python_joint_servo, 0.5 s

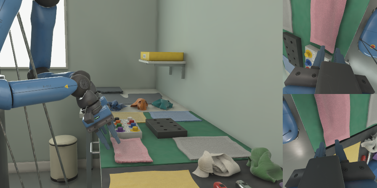R joints -29 -32 125 -15 -68 -58, 321 -139 868, 48 0 -88, 88 0 48, 30. L joints -53 -21 118 -23 -80 -36, 323 35 870, 48 0 -88, -88 0 -48, 30. Torso joints 748. Base. Camera 246 -1070 1181, 18 97 -15, 98 -18 1
right.servo_j([-0.514, -0.567, 2.185, -0.256, -1.189, -1.010])
right.gripper.move(0.030)
left.servo_j([-0.923, -0.363, 2.067, -0.398, -1.398, -0.636])
left.gripper.move(0.030)
torso.move(0.748)
base.move(0.000, 0.000, 0.000)

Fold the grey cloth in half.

right.servo_j([-0.323, -0.297, 2.205, -0.087, -1.635, -1.264])
right.gripper.move(0.040)
left.servo_j([-0.665, -0.148, 2.080, -0.177, -1.707, -0.950])
left.gripper.move(0.040)
